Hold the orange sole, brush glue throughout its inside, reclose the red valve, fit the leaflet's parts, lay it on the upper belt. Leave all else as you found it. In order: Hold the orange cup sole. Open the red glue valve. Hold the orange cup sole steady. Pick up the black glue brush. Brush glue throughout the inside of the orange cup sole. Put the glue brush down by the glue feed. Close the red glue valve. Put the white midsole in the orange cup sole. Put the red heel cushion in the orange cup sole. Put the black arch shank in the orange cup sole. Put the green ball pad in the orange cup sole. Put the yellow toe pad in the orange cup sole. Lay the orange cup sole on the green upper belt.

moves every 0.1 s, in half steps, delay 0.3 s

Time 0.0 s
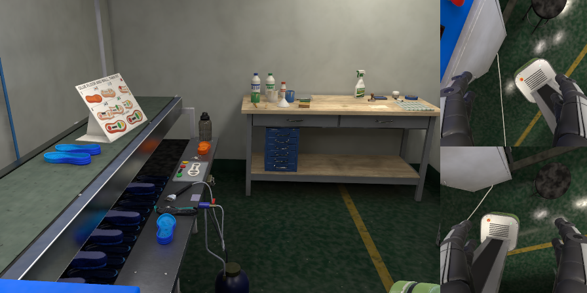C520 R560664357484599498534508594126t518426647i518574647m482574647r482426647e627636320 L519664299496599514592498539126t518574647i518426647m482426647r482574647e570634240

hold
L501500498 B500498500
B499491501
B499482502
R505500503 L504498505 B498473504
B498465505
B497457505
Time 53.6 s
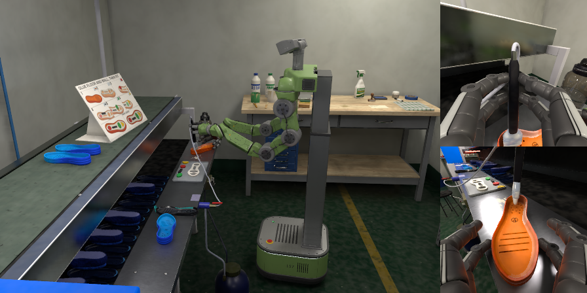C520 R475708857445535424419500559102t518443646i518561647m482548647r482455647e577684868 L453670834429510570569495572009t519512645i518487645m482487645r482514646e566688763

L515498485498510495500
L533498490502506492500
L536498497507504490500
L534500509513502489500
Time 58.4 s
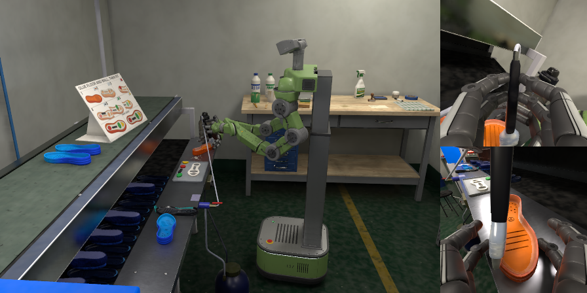C520 R475708857445535424419500559103t518443646i518562647m482547647r482455646e577684868 L473672852429508570562462568009t518513646i518488645m482485646r482513645e576687763

L489498458494508506500
L481496460492506507500
L475494466491504509500
L469494469489502508500
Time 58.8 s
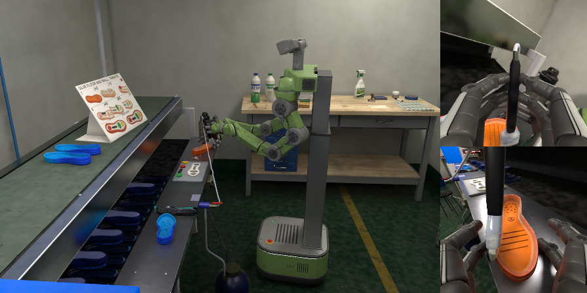C520 R475708857445535424419500559103t518443646i518562647m482546647r482454647e577684868 L473672848430508571564463567009t518513645i518488645m482486646r482513646e578687761

L469496469487500507500
L474496472490498506500
L486498479494500503500
L505498498500500500500
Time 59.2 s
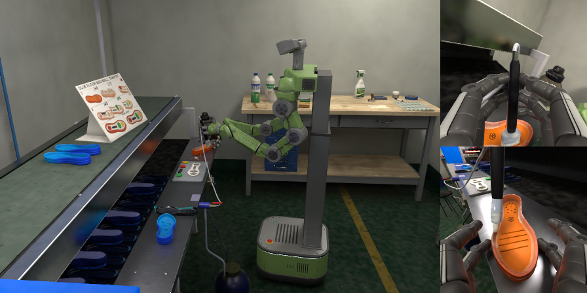C520 R475708857445535424419500559103t518443646i518562647m482546647r482454647e577684868 L468671840432508573568471567009t518513645i518488645m482486646r482513646e576689761

L522498519506500494500
L532500529509500491500
L534502530511500492500
L534502530511498492500
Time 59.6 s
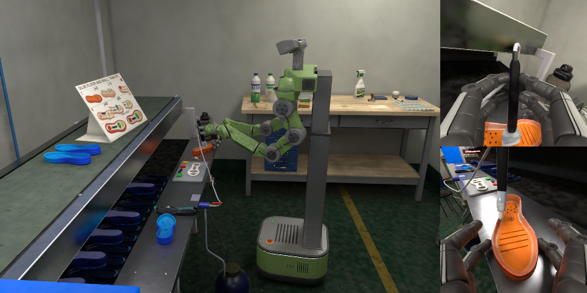C520 R475708857445535424419500559103t518443646i518562647m482546647r482454647e577684868 L464671837432510572569476568009t518513646i518488645m482486646r482514646e574688761

L528502531509496491500
L519500536507496492500
L512500536506496494500
L506500535505496496500e491498513
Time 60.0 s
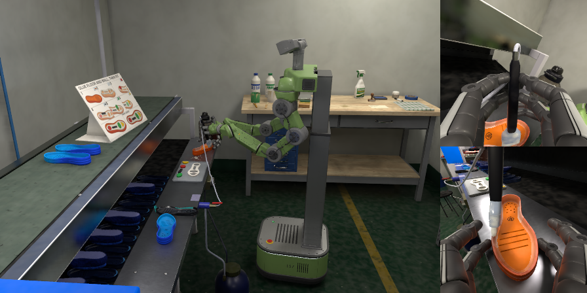C520 R475708857445535424419500559103t518443646i518562647m482546647r482455647e577684868 L470671843431508572567467567009t518513645i518488645m482486646r482514646e577688760

L503498531502496496500e488498514
L493488521e483496514
L483476507500498500500e481492515
L473464487496498503500e479492509
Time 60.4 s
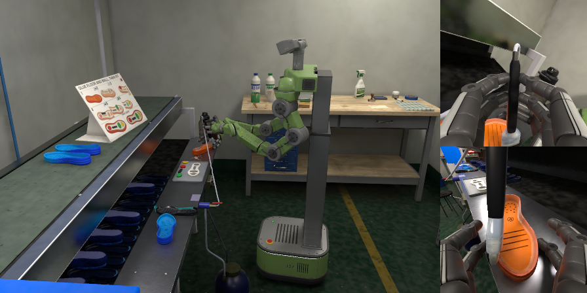C520 R475708857445535424419500559103t518443646i518562647m482546647r482455647e577684868 L473672850429508570563462568009t518513646i518488645m482486646r482513646e577687762

L466460470492500507500e478492506
L457466454487500511500e477494501
L450476441484500512500e476496498
Re500500500 L445482434483498514500e471500498
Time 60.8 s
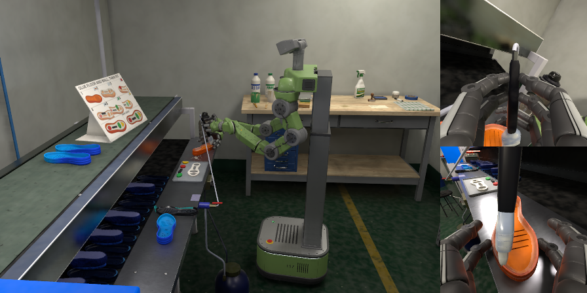C520 R474708857445535424419500559103t518443646i518562647m482546647r482455647e577684868 L470669851428509568561462570009t518513645i518488645m482486646r482513646e574686764

L446486432483498514500
L455488441486498513500
L466490454488498509500
L482494474
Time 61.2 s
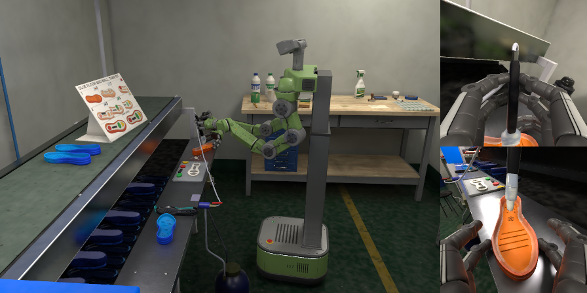C520 R475708857445534424419500559103t518443646i518562647m482546647r482455647e577684868 L460664840427510567563474573009t518513645i518488645m482486646r482513646e569685764

L494496490
hold
hold
Re497490501 L504498502502500501500e504490500
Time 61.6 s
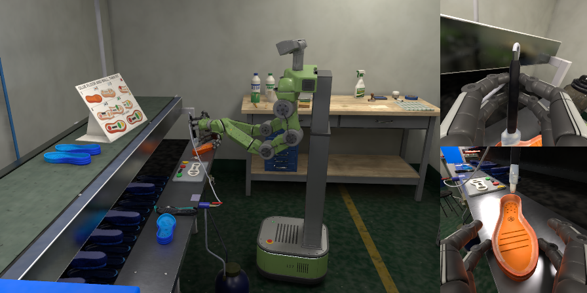C520 R475708857445535424419500559103t518443646i518562647m482546647r482455647e577684868 L452662831425510566564485575009t518513645i518488645m482486646r482513646e565685763

L515502519505498498500e511492501
L527506542510496494500
L539512562514496492500
L544510574516496491500
L547510578518496492500
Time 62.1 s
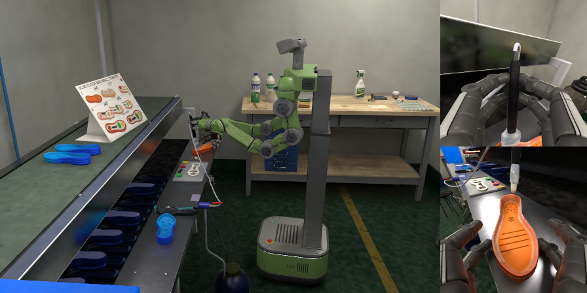C520 R474708857445535424419500559103t518443646i518562647m482547647r482455647e577683868 L453662832425510565564483575009t518513645i518488645m482486646r482513646e566684763

L546510575518496492500
L540518565515496492500
L532522554512498495500
L519524545506500497500
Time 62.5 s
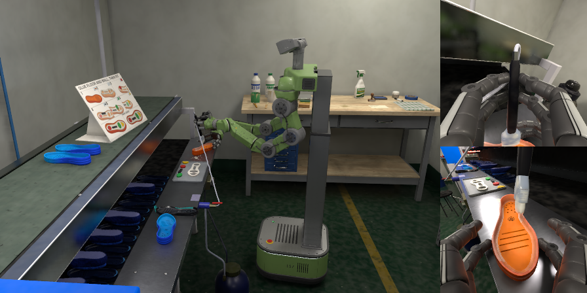C520 R475708857445535424419500559103t518443646i518562647m482547647r482455647e577683868 L461665846423508564559471575009t518513645i518488645m482486646r482513646e570684766

L503518536
L488508523500500500500
L475498509499498502500
L468496501496496503500
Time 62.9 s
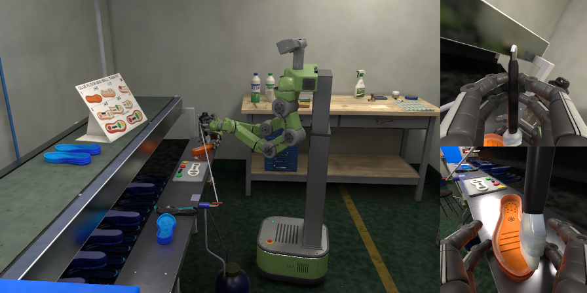C520 R474708856445535424419500559103t518443646i518562647m482547647r482455647e577683868 L467670855422506562555462574009t518511645i518486646m482486646r482513646e572685767

L466492495494496503500
L471488486490494506500
L475488475487494507500
L484490466487498507500
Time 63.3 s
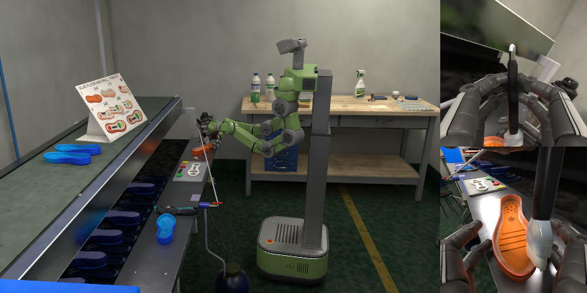C520 R474708856445535424419500559103t518443646i518562647m482547647r482455647e577683868 L463673855420507559553463576010t519511645i518485646m482486646r482513645e570685769

L491492461489502508500
L496496470
L498498487
L501498514504500497500
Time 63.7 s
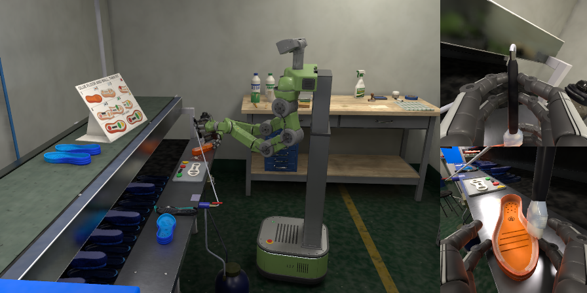C520 R475708857445535424419500559103t518443646i518562647m482547647r482455647e577683868 L458671850417509556551471581009t519511645i518486646m482486646r482513646e569684769

L506500535507498495500
L513500543510500494500
L519502540512506495500
L526498532513508498500
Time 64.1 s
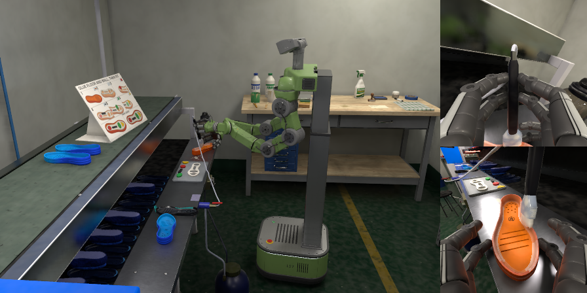C520 R475708857445535424419500559103t518443646i518562647m482547647r482455647e577683868 L457671848418509556552473581009t518512645i518486646m482486646r482513645e569684768

L529496530510510499500
L532494529507510499500
L530492528504508500500
L512490520
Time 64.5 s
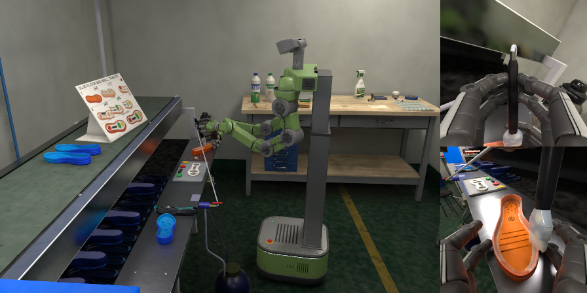C520 R474708856445535424419500559103t518443646i518562647m482547647r482455647e577683868 L461672854419508558552465578009t518511645i518486646m482486646r482513645e569684769

L490492510501502503500
L475492505498498504500
L470492497494496503500
L470490488491494504500
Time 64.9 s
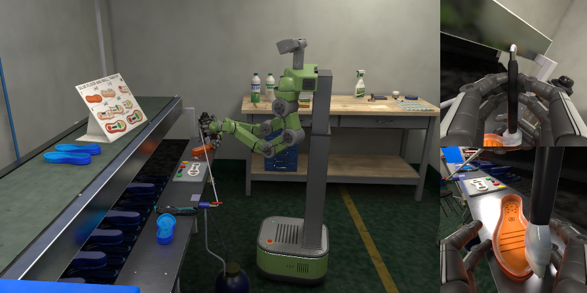C520 R475708856445535424419500559103t518443646i518562647m482547647r482455647e577683868 L466672856421507561554462575010t519511645i518485646m482485646r482513645e571685768

L473490478488494505500
L480490471487498507500
L489492462489502508500
L498490458491504509500
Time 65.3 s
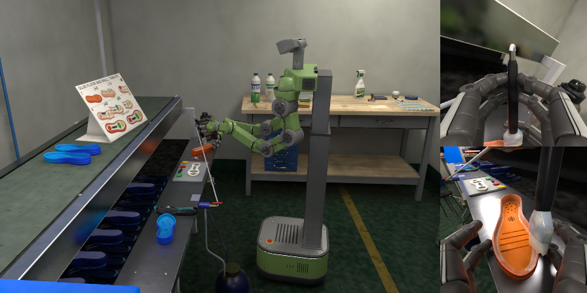C520 R474708857445535424419500559103t518443646i518562647m482547647r482455647e577683868 L460672853418508557551466579009t519511645i518485646m482485646r482513645e569684769

L506488460493506508500
L510472473
L511464488
L508468498
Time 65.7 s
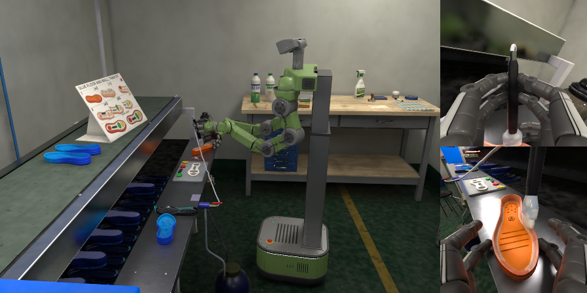C520 R475708857445534424419500559103t518443646i518562647m482547647r482455647e577683868 L457671847418509556553474581009t519511645i518486646m482486646r482513645e570684767

hold
hold
hold
hold
